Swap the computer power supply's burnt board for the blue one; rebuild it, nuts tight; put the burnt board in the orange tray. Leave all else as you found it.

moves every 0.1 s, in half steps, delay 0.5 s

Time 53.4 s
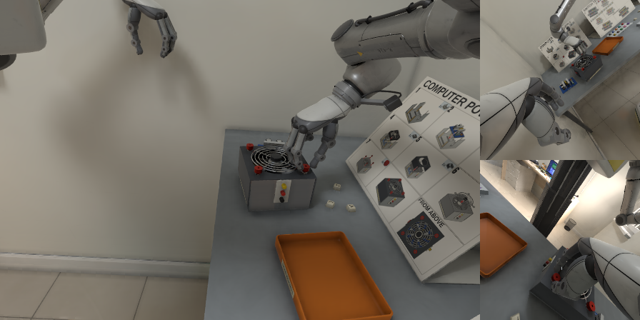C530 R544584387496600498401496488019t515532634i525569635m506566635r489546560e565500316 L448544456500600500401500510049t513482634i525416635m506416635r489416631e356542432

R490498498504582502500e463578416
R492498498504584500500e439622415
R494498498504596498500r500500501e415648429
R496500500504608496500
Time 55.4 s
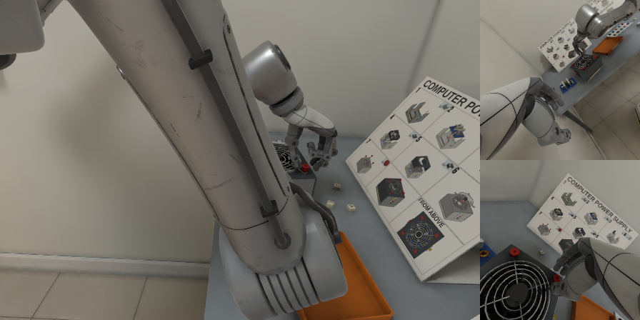C530 R545584387505600501599495513023t515531634i526570636m506570635r489543571e516559298 L447544456500600500401500510049t513482634i525416635m506416635r489416631e356542432

R500498498500484500500t501508497i499497498m499498498r500500497
R500498498500464500500t501512497i499496498m499497498
R502498498500442500500t501510497r500500497e552468440
R502498496502416500500t500510498r500500497
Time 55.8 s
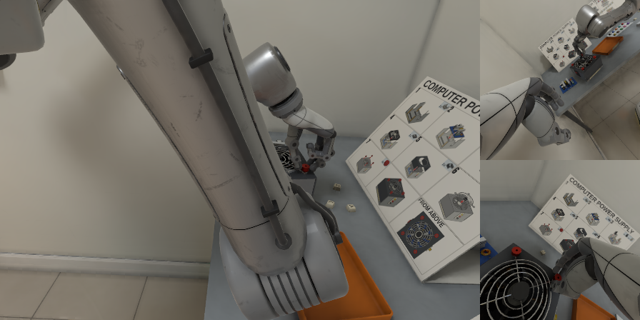C530 R544584387505600501599495515014t516534634i526564636m507565635r489543571e516559298 L447544456500600500401500510049t513482634i525416635m506416635r489416631e356542432

R502498496502396502500t500509498m500497499r500500497
R502498496502386502500t500509497r500500497e607398416
R502498498502384502500t500509497r500501497
R502498498502384502500t500509497r500501497
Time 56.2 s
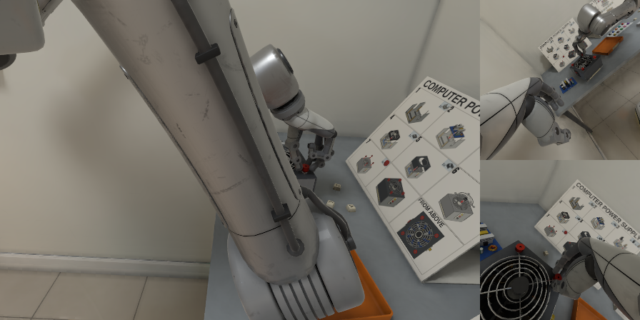C530 R544585387505600501596495529011t516536634i525562635m506564635r489543569e519557293 L447544456500600500401500510049t513482634i525416635m506416635r489416631e356542432

R502496500502386504500t500509497r500501497
R502496498502398504500t500510498
R502498498502410504500t500510497i500499500r500501498
R504496498500418502500t499510498e559388578
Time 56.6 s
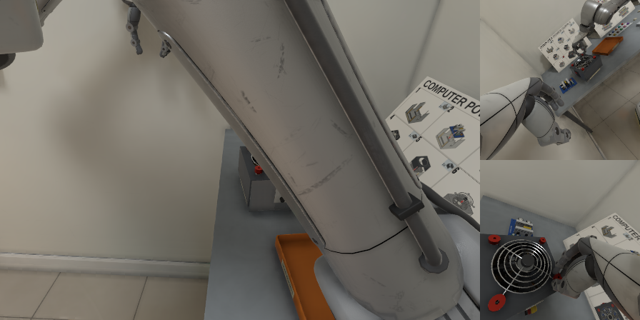C530 R544585387503600503555496583010t516536634i526561635m506563635r489543566e537543277 L447544456500600500401500510049t513482634i525416635m506416635r489416631e356542432

R504496500500420502500t499509497r500502499
R502496502500418502500t499508497i499496498
R500496502500412502500t499507498m500496498
R498496502498398502500t499507498
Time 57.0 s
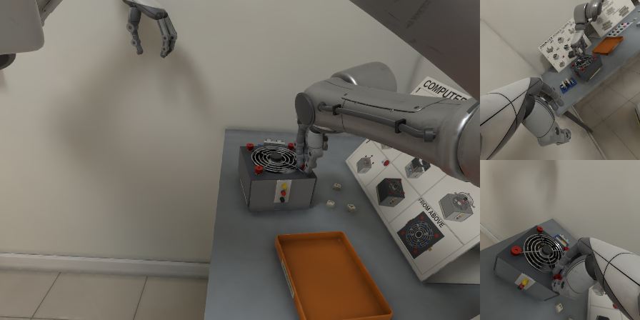C530 R544585387500600504478496598010t516536634i525560634m506563634r489544562e559513277 L448544456500600500401500510049t513482634i525416635m506416635r489416631e356542432

R498496502498388502500t498507498
R496496504498384502500t498508498i499496499e481514625
R496496502498384500500t498508498
R496496502496384498500t498508498
